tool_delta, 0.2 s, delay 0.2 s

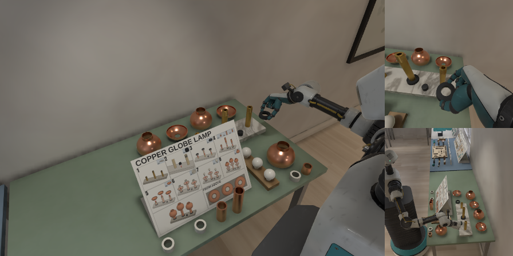R 316 702 939, -48 86 -14, -28 0 96, 31, tips 15 14 124, 16 77 125, 6 44 64, -10 41 57, -21 40 52. Base. Camera 857, -3 64 77, 100 5 0

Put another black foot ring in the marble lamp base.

R546562481494500511485t501516498i501485497m500501499r499501499l500501499 B500500500
